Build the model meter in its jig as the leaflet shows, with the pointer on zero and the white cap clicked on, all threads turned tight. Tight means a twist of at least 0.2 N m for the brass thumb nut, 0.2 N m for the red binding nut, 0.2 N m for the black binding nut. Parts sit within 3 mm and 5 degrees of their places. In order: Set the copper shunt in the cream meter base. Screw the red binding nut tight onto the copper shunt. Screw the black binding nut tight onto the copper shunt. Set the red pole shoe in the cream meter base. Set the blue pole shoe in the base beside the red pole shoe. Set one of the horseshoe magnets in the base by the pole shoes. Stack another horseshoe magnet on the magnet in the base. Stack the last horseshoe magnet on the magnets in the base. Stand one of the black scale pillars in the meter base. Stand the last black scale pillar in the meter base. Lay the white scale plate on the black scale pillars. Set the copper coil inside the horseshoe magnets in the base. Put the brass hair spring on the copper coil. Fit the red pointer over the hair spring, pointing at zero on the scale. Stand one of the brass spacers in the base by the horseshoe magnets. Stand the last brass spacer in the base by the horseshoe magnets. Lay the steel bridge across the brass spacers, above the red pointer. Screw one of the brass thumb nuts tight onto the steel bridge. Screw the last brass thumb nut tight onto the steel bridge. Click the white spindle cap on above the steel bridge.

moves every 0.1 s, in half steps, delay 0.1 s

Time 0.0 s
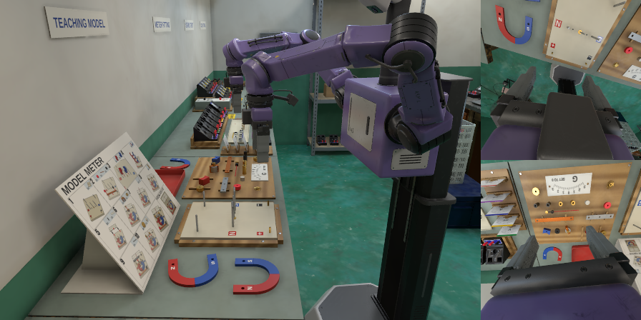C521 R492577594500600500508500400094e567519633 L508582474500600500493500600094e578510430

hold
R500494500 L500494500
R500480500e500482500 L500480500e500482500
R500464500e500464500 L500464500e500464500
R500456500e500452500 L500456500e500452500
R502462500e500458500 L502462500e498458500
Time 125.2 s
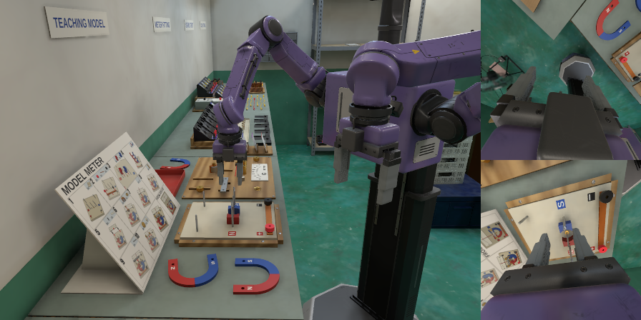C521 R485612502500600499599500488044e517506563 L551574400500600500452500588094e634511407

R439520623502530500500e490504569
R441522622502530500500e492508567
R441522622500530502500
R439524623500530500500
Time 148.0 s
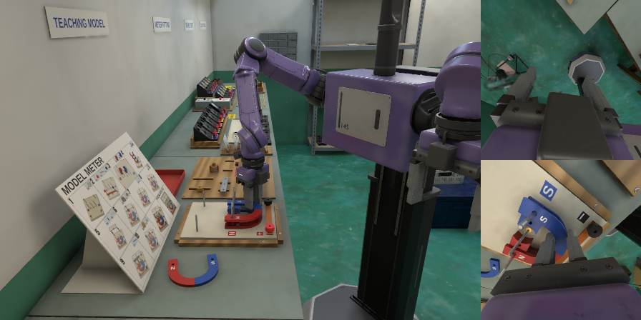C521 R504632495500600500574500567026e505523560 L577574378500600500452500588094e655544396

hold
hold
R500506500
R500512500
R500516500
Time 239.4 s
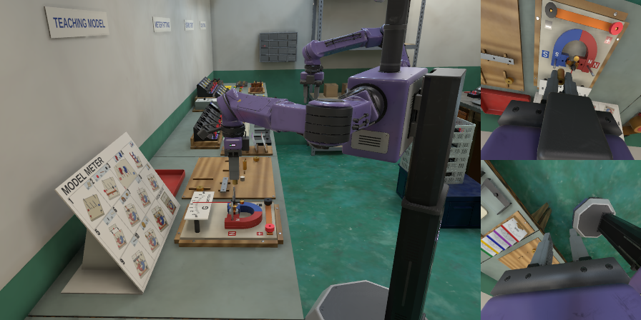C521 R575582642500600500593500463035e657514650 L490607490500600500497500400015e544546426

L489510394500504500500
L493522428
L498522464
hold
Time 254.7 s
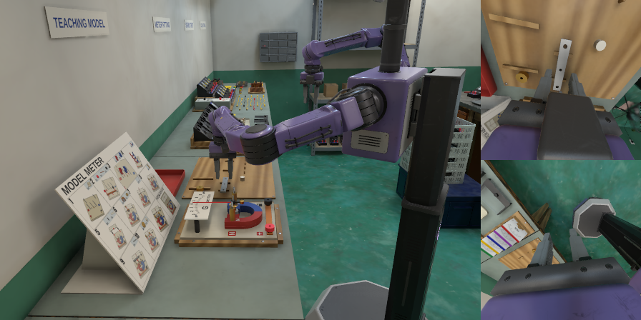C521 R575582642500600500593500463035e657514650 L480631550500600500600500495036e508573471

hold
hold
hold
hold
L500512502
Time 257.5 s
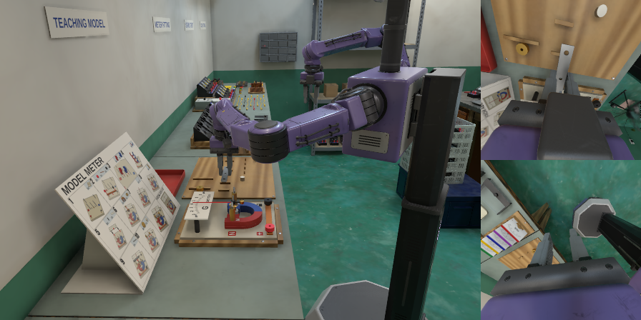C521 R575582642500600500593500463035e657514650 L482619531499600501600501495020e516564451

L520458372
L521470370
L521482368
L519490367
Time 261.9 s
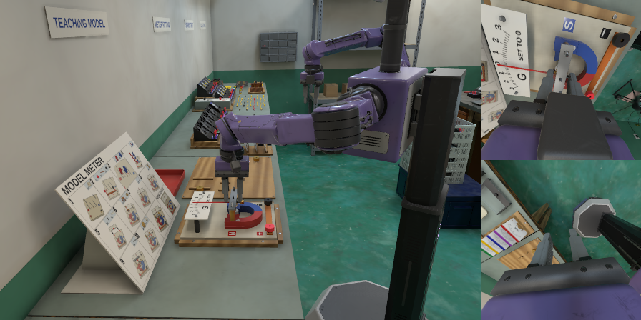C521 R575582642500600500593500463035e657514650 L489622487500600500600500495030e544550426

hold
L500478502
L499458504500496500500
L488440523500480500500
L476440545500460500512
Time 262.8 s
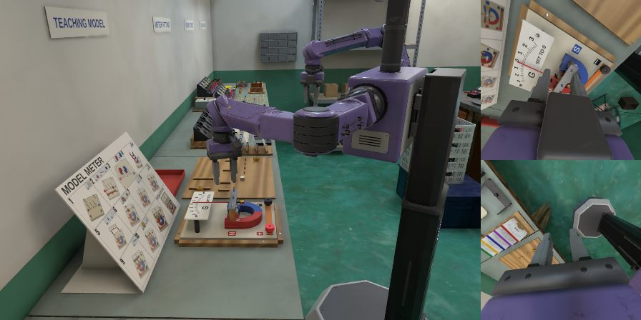C521 R575582642500600500593500463035e657514650 L480612502501600500591499540042e530555435

L437538615500398502500
L439544613500400502500e421552600
L437548613500402502500e430552606
L437552611500402500500e439546611
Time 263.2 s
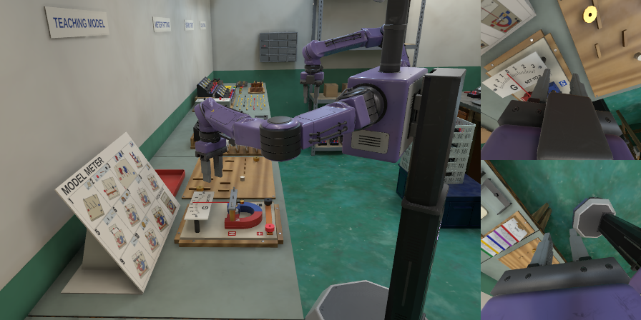C521 R575582642500600500593500463035e658514650 L470619521501600500554500584042e515564451

L438550609500404502500e449536611
L443548602500408502500e459530609
L455546579500428502500
L469542554500450502500
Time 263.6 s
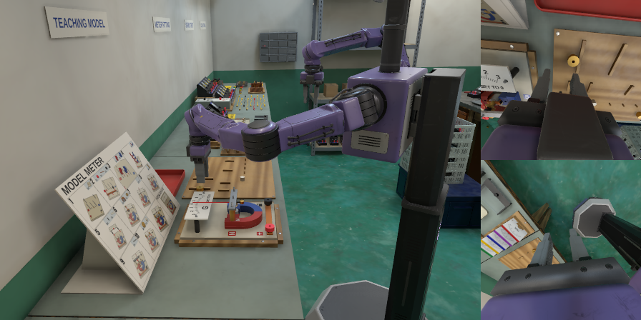C521 R575582642500600500593500463035e658514650 L460627539501600500504500600042e507570470

L483530528500474502500
hold
hold
hold
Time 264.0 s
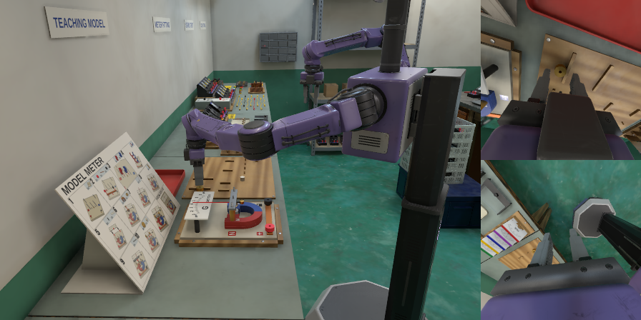C521 R575582642500600500593500463035e657514650 L458631542501600500493500600042e506571474

hold
hold
hold
L500510498500490500500
L500522498500480500500
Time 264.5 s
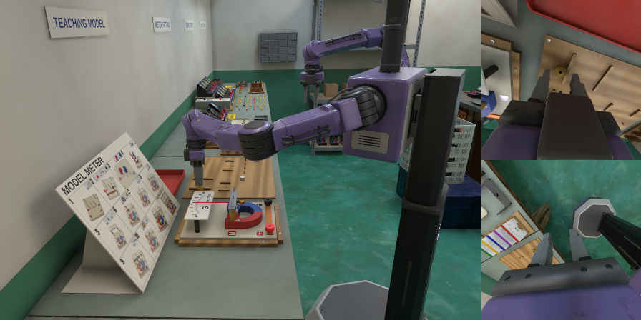C521 R575582642500600500593500463035e657514650 L458631542500600500492500600042e507571474

L500534498500480500500
L502536500
L500530500
L500520500
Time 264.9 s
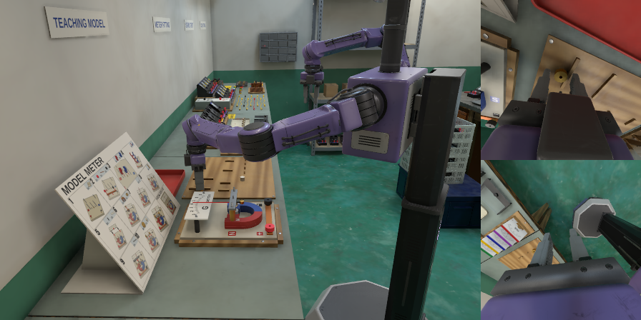C521 R575582642500600500593500463035e657514650 L458637542500600500483500599042e507573475

hold
hold
hold
L502500500500500500460
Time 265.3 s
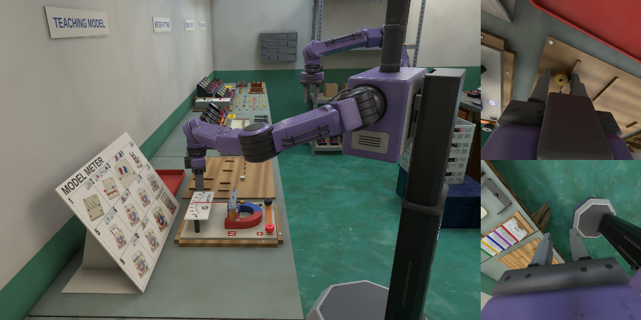C521 R575582642500600500593500463035e657514650 L458638542500600500483500599042e507573475

L502500500500500500460
L500500500500500500474
L500500500
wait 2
L500480500e501498496
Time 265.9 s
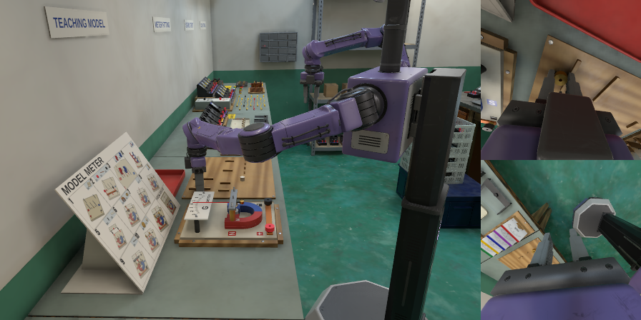C521 R575582642500600500593500463035e657514650 L458638542500600500483500599026e507573475

L503460495e500490490
L512434476500496500500e504478467
L522420451500494500500e512468441
L535424423500490500500e523464415
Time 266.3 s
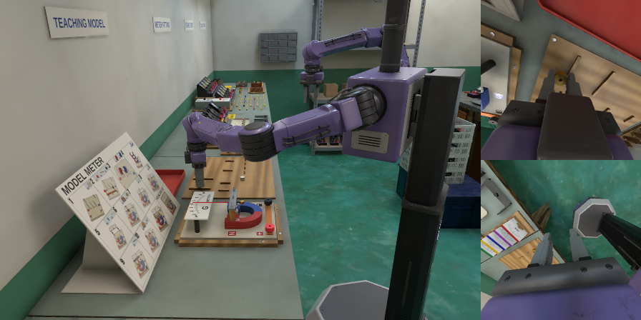C521 R575582642500600500593500463035e657514650 L459629539500600500482500598026e507570470

L543434403500488500500
L549446389500486500500
L552452385500486498500
L554454384500484498500
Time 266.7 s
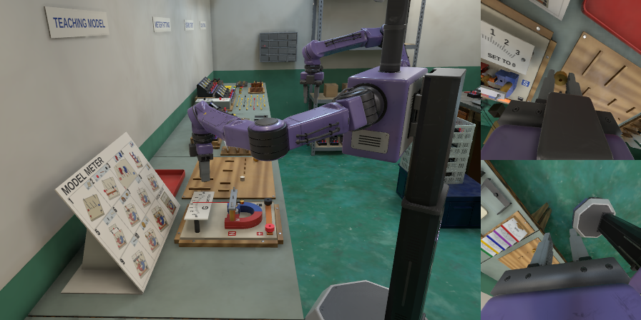C521 R575582642500600500593500463035e657514650 L467619522499600501474499597026e515563452

L554456384500484498500
L554460383498484498500
L554466381498484498500
L556474380500484498500
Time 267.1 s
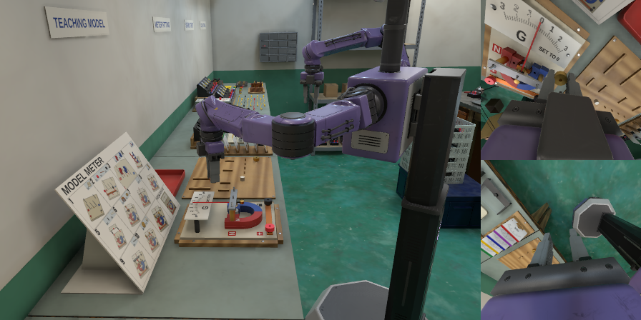C521 R575582642500600500593500463035e657514650 L476612502499600500466500594026e528556436

L555480378500484498500
L556486380500484498500e609456440
L551494387500486498500e607460450
L541508411500490498500
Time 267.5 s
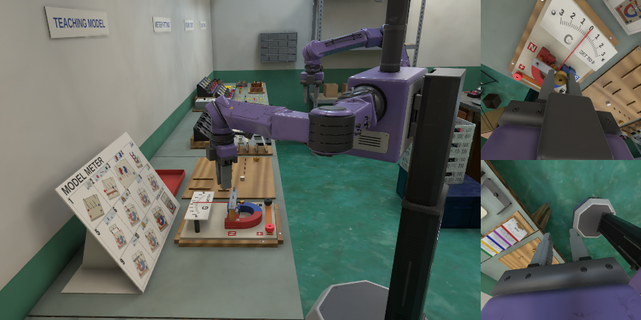C521 R575582642500600500593500463035e657514650 L485610482499600500457499590026e546550425

L526522440500492498500
L513522471
L504514487
hold
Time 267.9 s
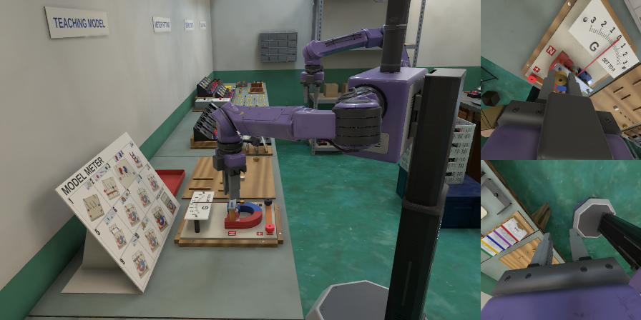C521 R575582642500600500593500463035e658514650 L488613475500600500454500589026e553548423

hold
hold
hold
hold
L500504500
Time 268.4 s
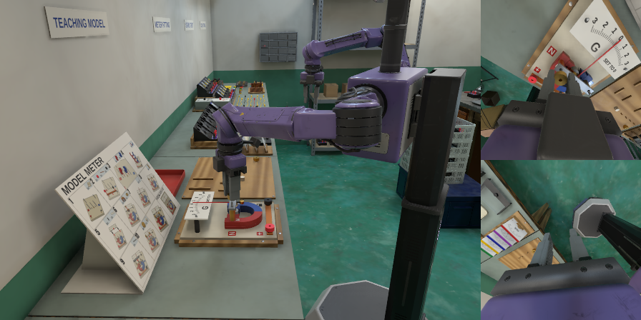C521 R575582642500600500593500463035e658514650 L488613475500600500454500589026e553548423

L500510500
L500514500
L500514500
L500510500
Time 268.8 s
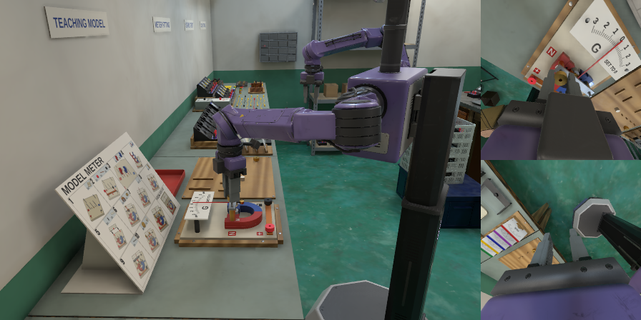C521 R575582642500600500593500463035e658514650 L488615475500600500454500589026e553548423

hold
hold
hold
L500504502
L500506500
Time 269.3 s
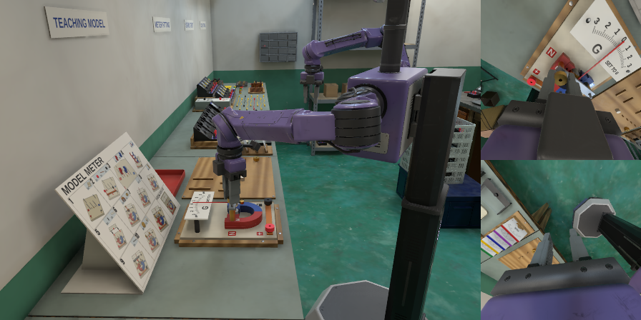C521 R575582642500600500593500463035e658514650 L488615475500600500454500589026e553548423

L500510500
L500508500
L502506500
hold
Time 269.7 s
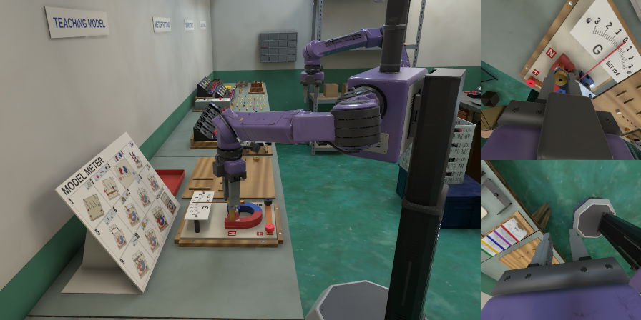C521 R575582642500600500593500463035e658514650 L488617475500600500454500589026e553548423

hold
L502502500500542500500
L502502500500584500500
L502502500500618500500
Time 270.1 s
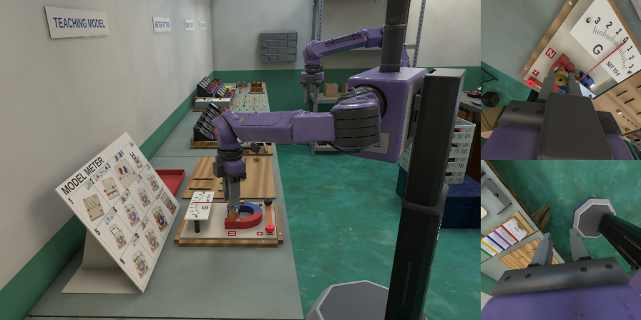C521 R575582642500600500593500463035e658514650 L488617475500600500464500593026e553549423

L502502500500628500500
L502502500500630500500
L502502500500632500500
L502502500500632500500
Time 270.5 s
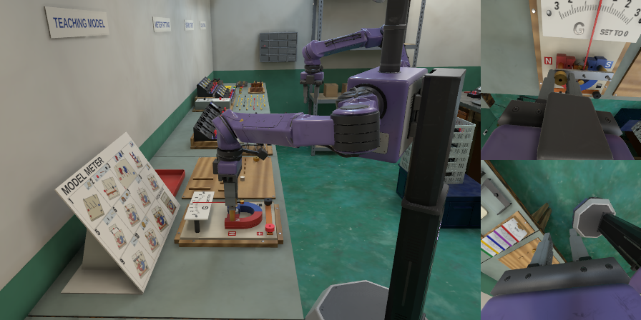C521 R575582642500600500593500463035e658514650 L488617475500600500535500594026e553551422

L502502500500632500500
L502502500500630500500
L502502498500630500500
L502502498500630500500
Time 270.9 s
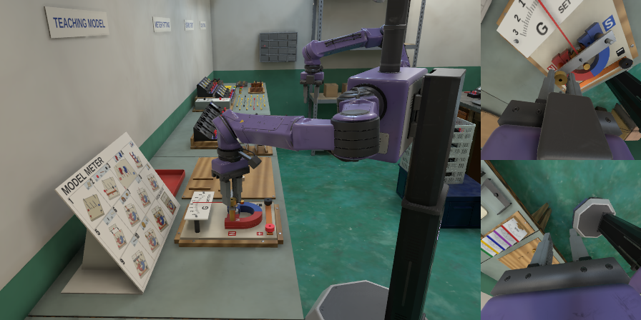C521 R575582642500600500593500463035e658514650 L488617475500600500590500543026e553554422

L502502498500630500500
L502502498500630500500
L500502498500630500500
L500502498500630500500
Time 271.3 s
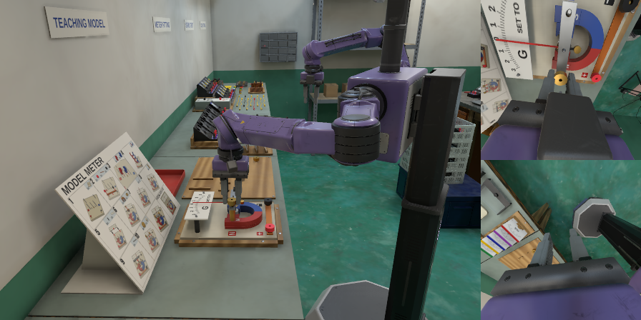C521 R575582642500600500593500463035e658514650 L488617475500600500595500469026e553556422

L500502498500630500500
L500502498500630500500
L500502498500630500500
L500502498500630500500
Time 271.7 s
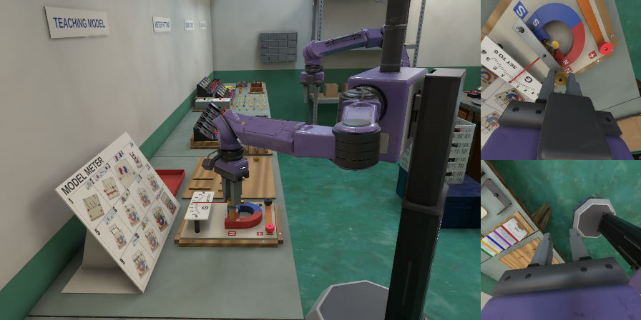C521 R575582642500600500593500463035e658514650 L489617475500600500548500412026e554559422

L500502498500630500500
L500502500500630500500
L500502500500628500500
L500502500500628500500
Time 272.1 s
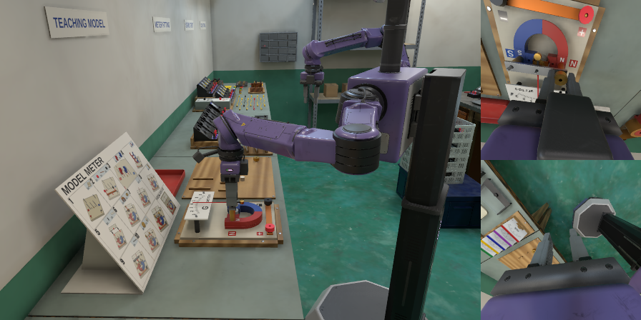C521 R575582642500600500593500463035e657514650 L489617475500600500475500403026e554562422

L500502500500622500500
L500502500500588500500
L500502500500548500500
hold
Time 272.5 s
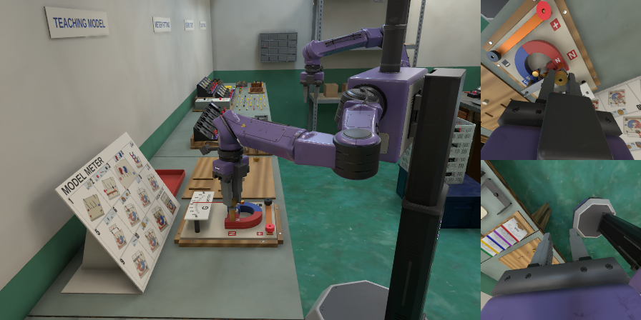C521 R575582642500600500593500463035e657514650 L488617475500600500422500437026e554564422

hold
hold
L500502502500498500510
L500502502500498500508
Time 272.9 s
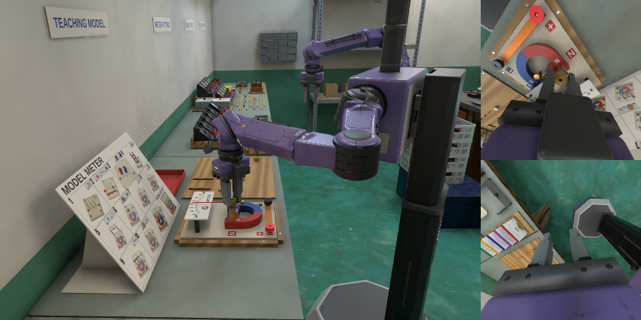C521 R575582642500600500593500463035e658514650 L488617475500600500420500440029e554564422

L500500500500492500500
L500498500500456500500
L500498500500414500500
L500500500500382500500
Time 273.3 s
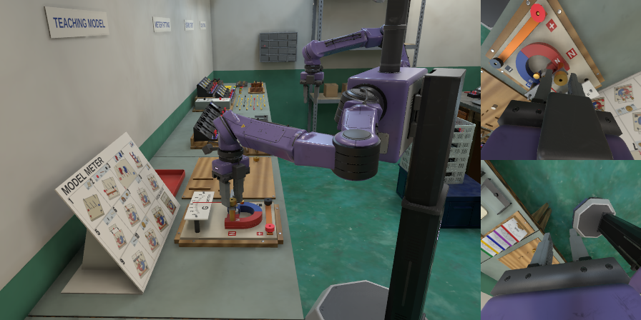C521 R575582642500600500593500463035e658514650 L488617475500600500428500431034e554563422

L500500500500370500500
L500500500500366500500
L500500500500366500500
L500500500500366500500
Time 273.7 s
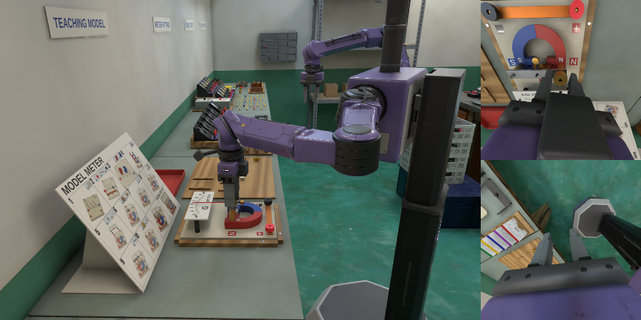C521 R575582642500600500593500463035e658514650 L488617475500600500495500400034e554560422

L500500500500366500500
L500500500500366500500
L500500500500364500500
L500500502500364500500
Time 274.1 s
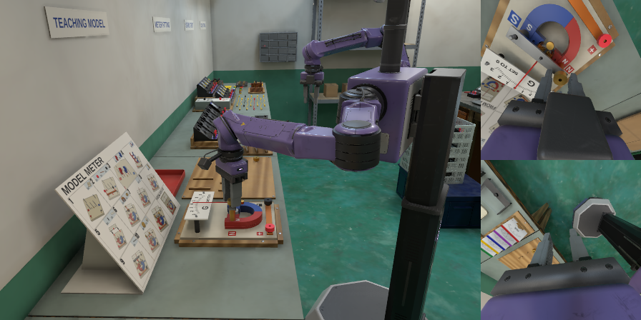C521 R575582642500600500593500463035e658514650 L488617475500600500567500425034e554558422

L500500500500366500500
L500500500500366500500
L500500500500366500500
L500500500500366500500
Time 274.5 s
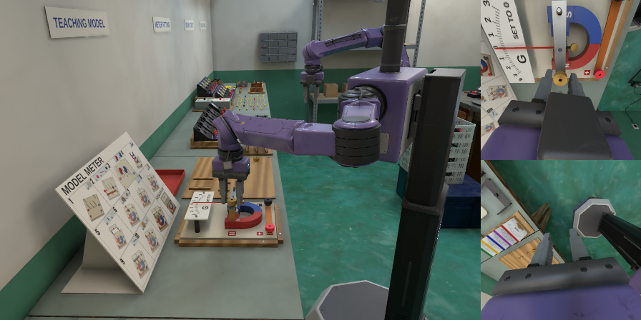C521 R575582642500600500593500463035e658514650 L488617475500600500600500495034e554555422

L500500500500366500500
L500500500500366500500e496476503
L500498500500366500500
L502500500502366500500
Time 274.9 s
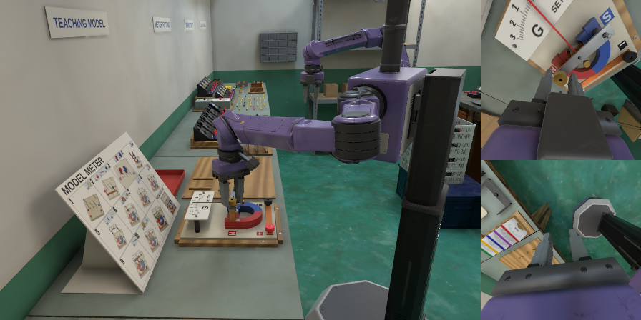C521 R575582642500600500593500463035e657514650 L488617475500600500575500567034e553552422

L502500500502366500500
L500500500500364500500
L500498500500364500500
L500500500500366500500
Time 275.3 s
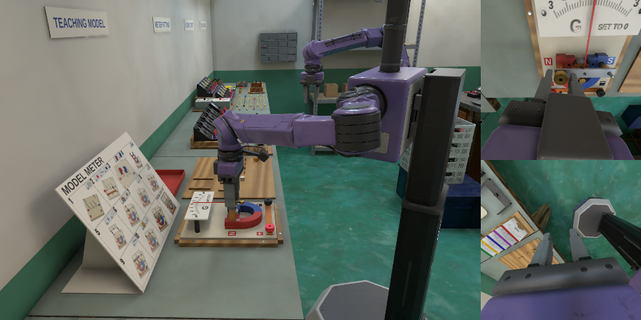C521 R575582642500600500593500463035e657514650 L489617475500600500505500600034e553549423

L500500500500374500500
L500500500500410500500
L500500500500450500500
hold
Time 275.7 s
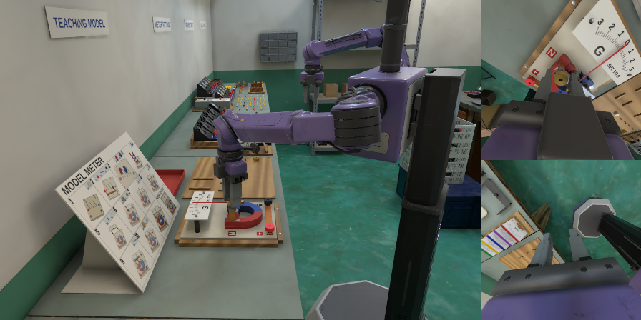C521 R575582642500600500593500463035e657514650 L488617475500600500443500582034e553548423

L500500500500496500466
hold
hold
hold
